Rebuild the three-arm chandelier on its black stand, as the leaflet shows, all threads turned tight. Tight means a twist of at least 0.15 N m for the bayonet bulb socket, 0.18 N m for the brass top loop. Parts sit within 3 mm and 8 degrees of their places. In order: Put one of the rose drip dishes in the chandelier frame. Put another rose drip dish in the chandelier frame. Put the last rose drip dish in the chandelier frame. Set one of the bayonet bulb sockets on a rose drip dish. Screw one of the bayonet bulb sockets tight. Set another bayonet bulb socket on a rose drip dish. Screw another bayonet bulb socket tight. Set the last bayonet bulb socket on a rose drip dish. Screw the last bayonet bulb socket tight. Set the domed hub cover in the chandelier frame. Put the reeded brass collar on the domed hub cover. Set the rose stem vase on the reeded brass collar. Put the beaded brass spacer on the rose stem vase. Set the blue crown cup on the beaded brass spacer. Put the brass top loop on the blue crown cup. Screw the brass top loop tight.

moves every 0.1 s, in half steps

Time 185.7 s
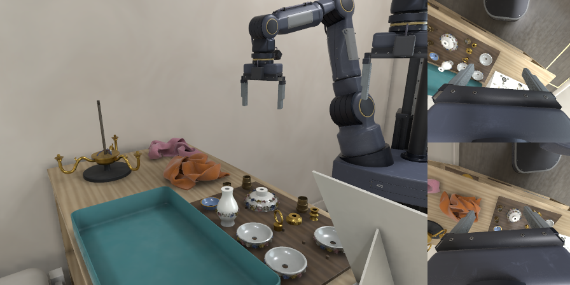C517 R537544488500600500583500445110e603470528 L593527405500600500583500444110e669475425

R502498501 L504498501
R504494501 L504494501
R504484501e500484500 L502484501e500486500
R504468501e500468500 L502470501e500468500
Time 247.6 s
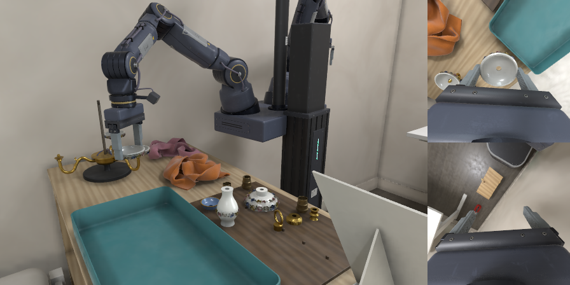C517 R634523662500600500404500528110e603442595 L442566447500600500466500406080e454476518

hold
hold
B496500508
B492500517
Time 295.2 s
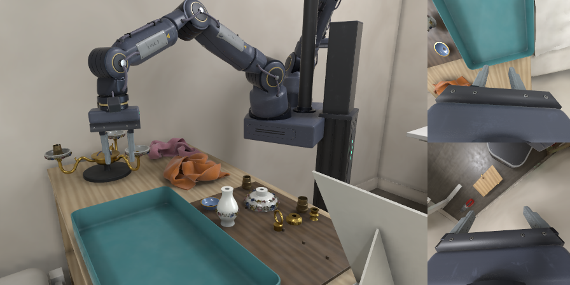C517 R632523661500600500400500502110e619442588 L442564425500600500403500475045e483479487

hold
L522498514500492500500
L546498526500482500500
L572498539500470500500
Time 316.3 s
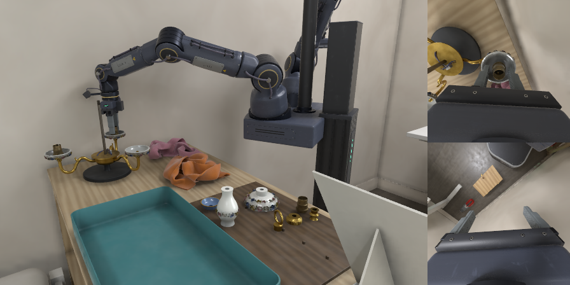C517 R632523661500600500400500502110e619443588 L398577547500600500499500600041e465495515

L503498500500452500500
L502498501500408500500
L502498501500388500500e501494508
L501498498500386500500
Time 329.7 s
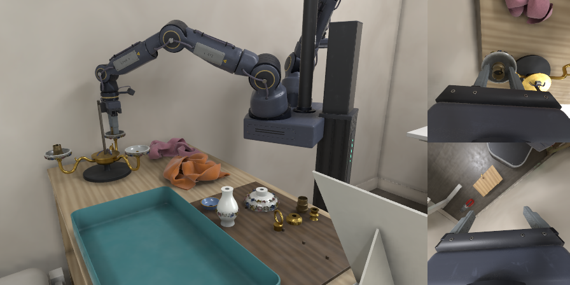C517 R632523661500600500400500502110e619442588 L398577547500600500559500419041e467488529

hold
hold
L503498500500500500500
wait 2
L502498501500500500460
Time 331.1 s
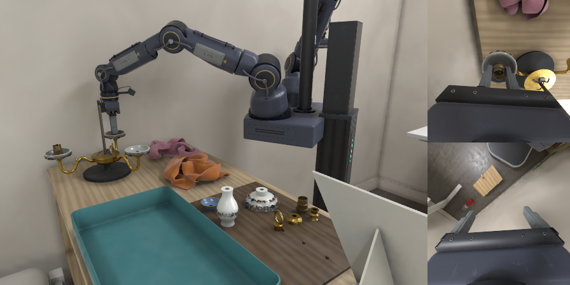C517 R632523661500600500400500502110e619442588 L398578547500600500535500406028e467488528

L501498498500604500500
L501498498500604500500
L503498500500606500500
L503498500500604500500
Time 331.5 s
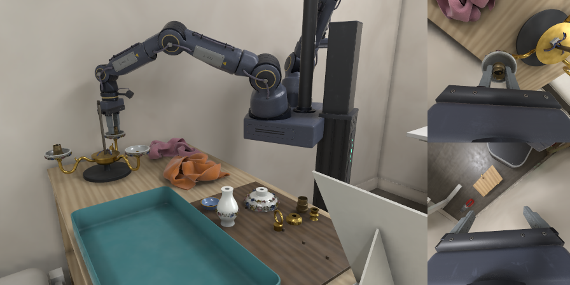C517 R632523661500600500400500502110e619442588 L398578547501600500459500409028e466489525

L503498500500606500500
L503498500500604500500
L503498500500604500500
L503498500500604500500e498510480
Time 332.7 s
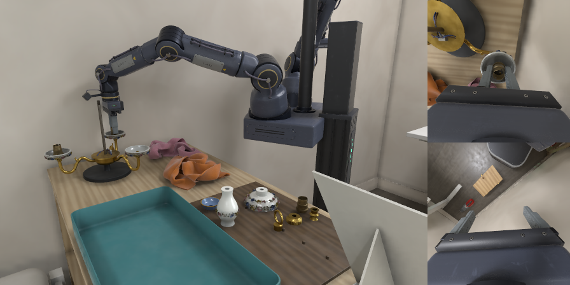C517 R632523661500600500400500502110e619442588 L397578547500600500454500589028e465494517

L503498500500578500500
L503498500500562500500
L501498498500532500500
hold
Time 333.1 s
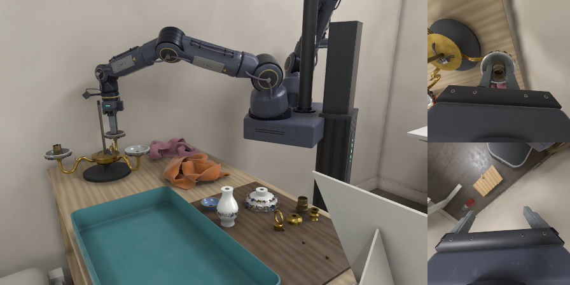C517 R632523661500600500400500502110e619442588 L398577547500600500487500599028e465495516

hold
L503500500500500500513
hold
L503498500
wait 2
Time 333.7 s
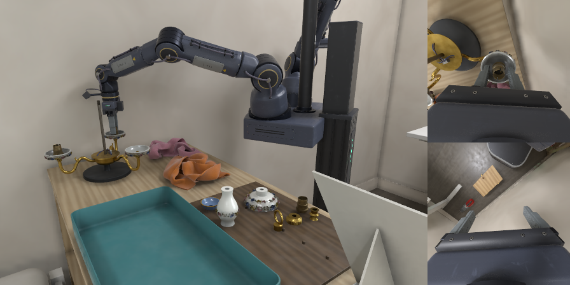C517 R632523661500600500400500502110e619442588 L398578547500600500487500599041e465495516

L501498498
L501498498500494500500
L503498500500466500500
L502498501500436500500e500500503
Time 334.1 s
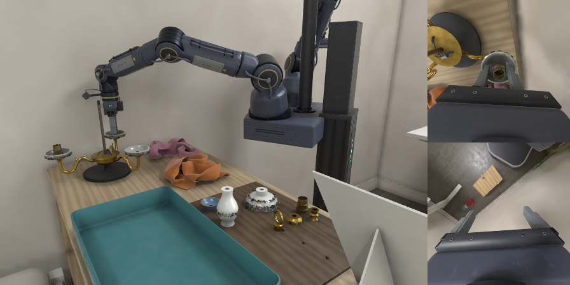C517 R632523661500600500400500502110e619442588 L398578547500600500470500596041e465495516

L502496501500420500500
L503498500500418500500
L503496500499418502500
L503498500499422502500
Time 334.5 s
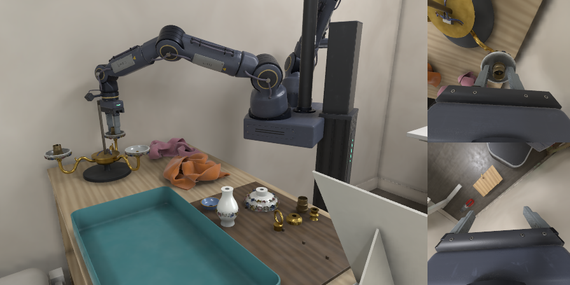C517 R632523661500600500400500502110e619443588 L398578547500600500421500561041e465494517

L503498500500450500500
hold
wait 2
L503498500500500500460
hold
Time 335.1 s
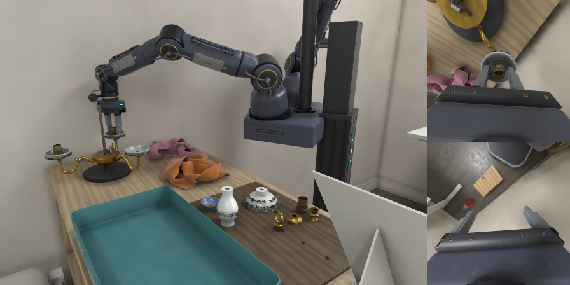C517 R632523661500600500400500502110e619443588 L398578547501600500413501549041e465493518

hold
hold
hold
hold
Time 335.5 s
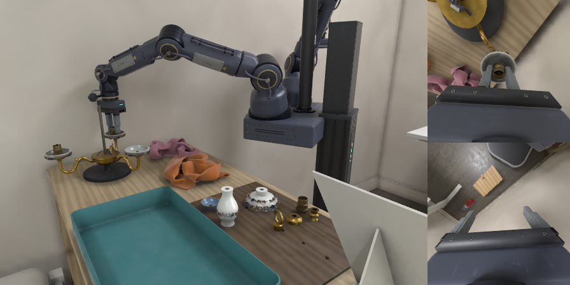C517 R632523661500600500400500502110e619443588 L398578547500600500413500549028e465493518

L503496500500510500500
L503496500500526500500
L503498500500528500500
L503498500500518500500
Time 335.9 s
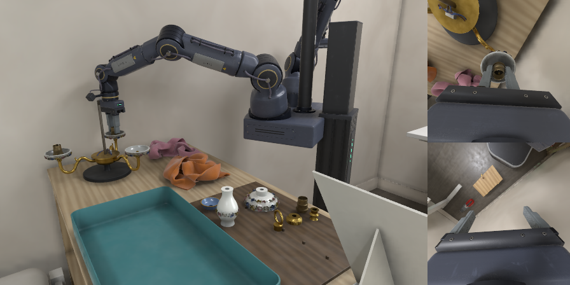C517 R632523661500600500400500502110e619443588 L398578547500600500421500561027e465493518

hold
hold
L503498500500518500500
L503498500500532500500
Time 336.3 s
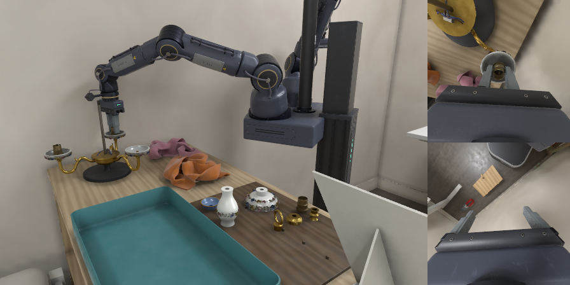C517 R632523661500600500400500502110e619443588 L398577547500600500427500568028e465493518

L503498500500526500500
L503500500500512500500
hold
hold
L503500500500502500518
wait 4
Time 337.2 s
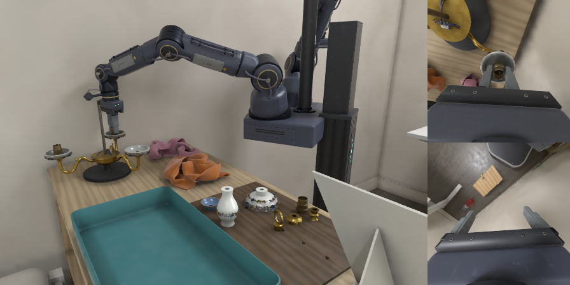C517 R632523661500600500400500502110e619443588 L397577547500600500432500574027e465494517

hold
hold
hold
hold
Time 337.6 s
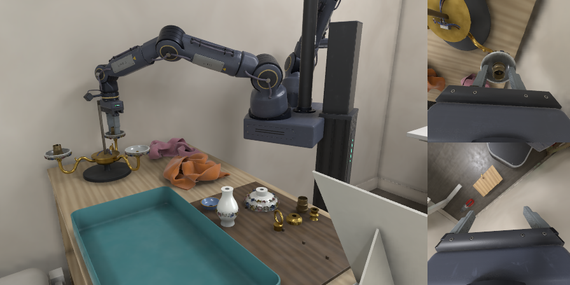C517 R632523661500600500400500502110e619443588 L398578547500600500433500574045e465494517

hold
L503474500
L506450500500498500500
L522436505502488501500
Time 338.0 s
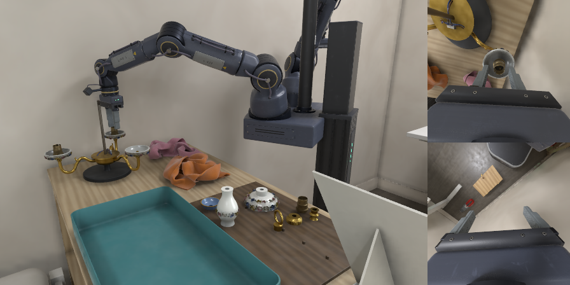C517 R632523661500600500400500502110e619443588 L398571547500600500431500573045e466491517

L546440507500474500500
L580458501500452500500
L604484488500434500500e555418460
L608498455500428500500
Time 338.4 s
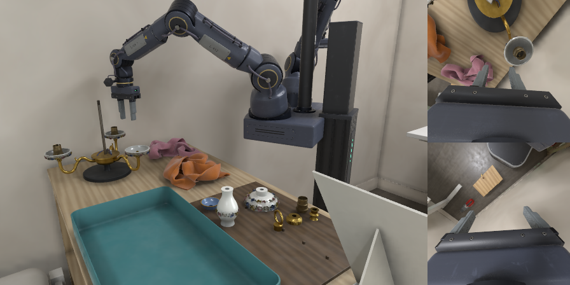C517 R632523661500600500400500502110e619443588 L416564546499600500409500542045e476475511

L596500426500428500500
L586500410501430498500
L584498406501430498500
L584498409501432498500
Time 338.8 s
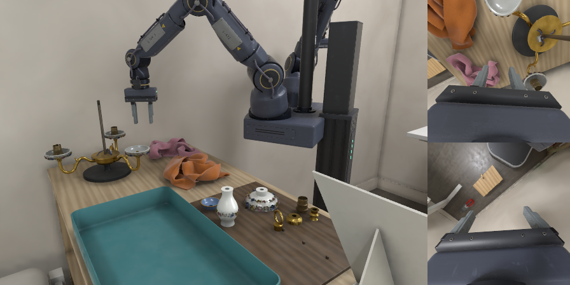C517 R632523661500600500400500502110e619443588 L435564528499600500400499490045e490461502

L586500407500430500500
L584500406498430499500
L581498406500432497500
L580498405501430498500
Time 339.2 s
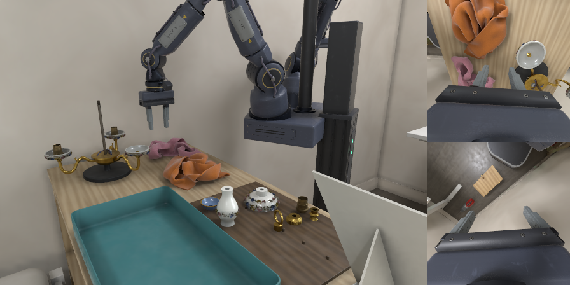C517 R632523661500600500400500502110e619443588 L452565507500600500419500442045e505451498

L577500402500430500500
L572500399500430500500
L568498397500432500500
L565498395498432499500
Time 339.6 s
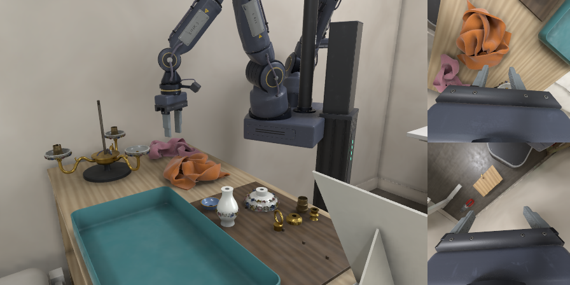C517 R632523661500600500400500502110e619443588 L468565486499600500459500409045e517446497

L566500393498430499500
L571500400500430500500
L578500404500430500500
L587500411500430500500
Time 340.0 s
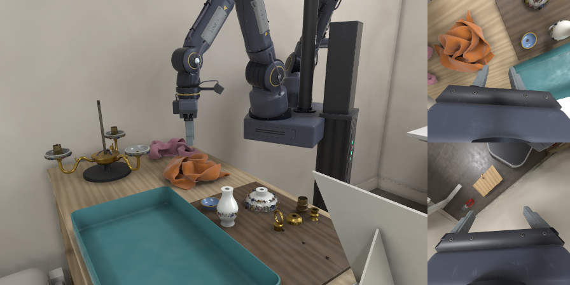C517 R632523661500600500400500502110e619443588 L484565464499600500511500401045e521445497

L591498420500430500500
L597498428500432500500
L605500431498430499500
L610500438500430497500
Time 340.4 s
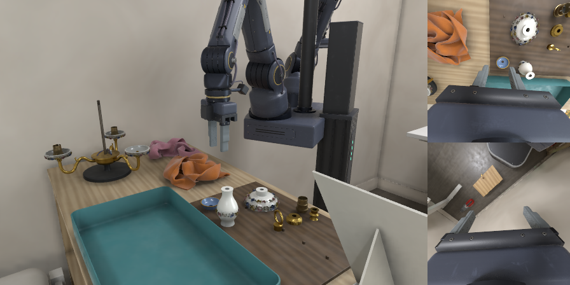C517 R632523661500600500400500502110e619443588 L506565449499600500559500419045e523445495

L612500445501430498500
L613500456500432500500
L615500466498432499500
L622498472498430499500e509510474
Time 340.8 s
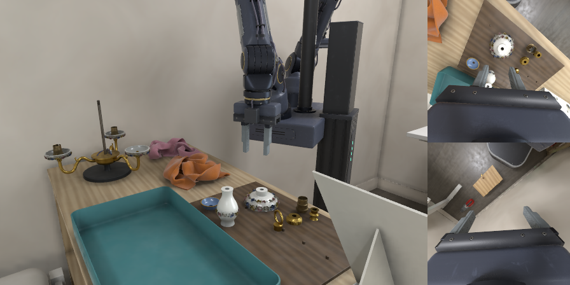C517 R632523661500600500400500502110e619443588 L530565440500600500591500459045e523447491

L623500475500430500500
L618504474500432500500
L608512471500436500500
L573540478500456500500
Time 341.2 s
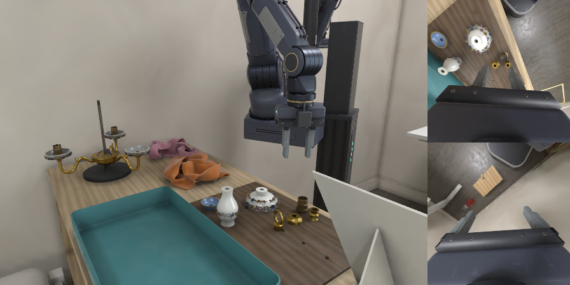C517 R632523661500600500400500502110e619442588 L555567434499600500600501507045e524452482

L542568488501476498500
L514584496500492497500
L504584501498498499500
L500572503
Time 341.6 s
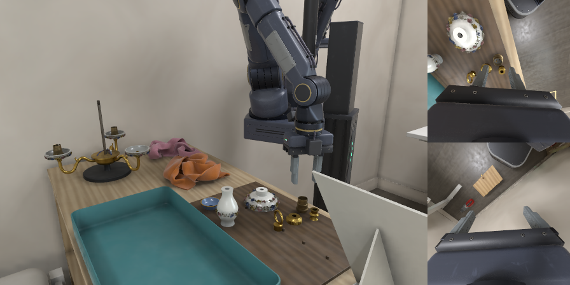C517 R632523661500600500400500502110e619442588 L558585433500600500599500514045e525463468

L499550502
L499524502
L499506502
hold
hold
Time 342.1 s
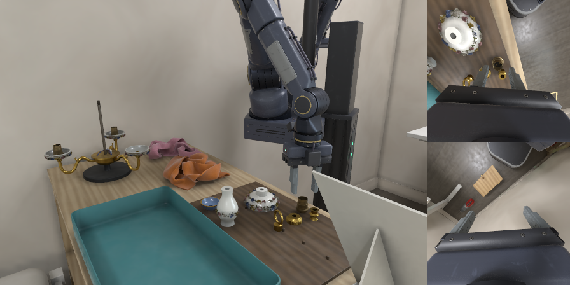C517 R632523661500600500400500502110e619442588 L558590433500600500599500513045e526467464

hold
hold
L500498503
L499498504
L497498503
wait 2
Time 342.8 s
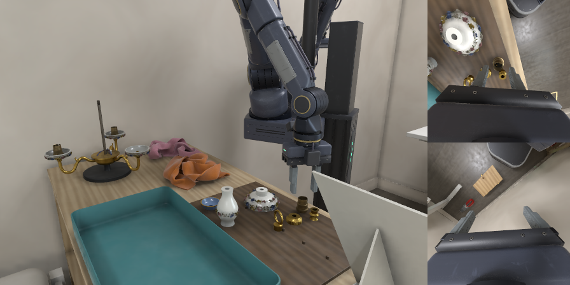C517 R632523661500600500400500502110e619442588 L558590433500600500599500513045e526467464

hold
L499520502
L497540500
L497546500
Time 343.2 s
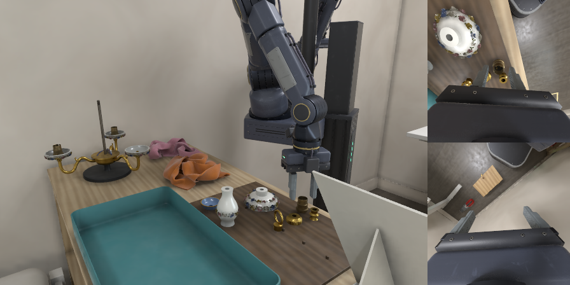C517 R632523661500600500400500502110e619442588 L557595433500600500599500513045e526470462

L499538502
L500524503
L502508501
L499500502
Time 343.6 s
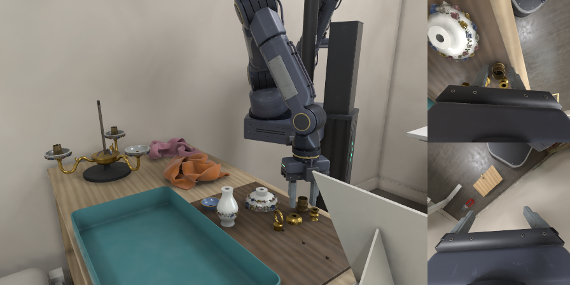C517 R632523661500600500400500502110e619442588 L557600433500600500599500513045e527474459

L499498502500500500460
L499498502500500500460
L499498502500500500460
hold
L499498502500500500461
